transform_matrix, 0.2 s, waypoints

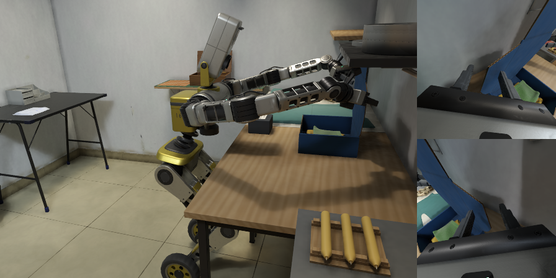R 683 -95 1015, 65 67 -34, 72 -70 0, 56. L 679 336 1014, 68 -65 -34, -69 -72 0, 56. Base. Camera 526 -1364 1307, -32 88 -34, 94 33 -4
right matrix: 0.238 0.718 0.653 0.683 0.248 -0.696 0.674 -0.095 0.939 0.001 -0.344 1.015; gripper: 0.056
left matrix: 0.246 -0.694 0.676 0.679 -0.241 -0.720 -0.651 0.336 0.939 -0.003 -0.344 1.014; gripper: 0.056
base: 0.000 0.000 0.000

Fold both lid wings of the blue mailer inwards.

right matrix: 0.239 0.718 0.654 0.689 0.247 -0.697 0.674 -0.082 0.939 0.001 -0.343 1.016; gripper: 0.038
left matrix: 0.245 -0.693 0.678 0.684 -0.241 -0.721 -0.650 0.323 0.939 -0.004 -0.343 1.016; gripper: 0.038
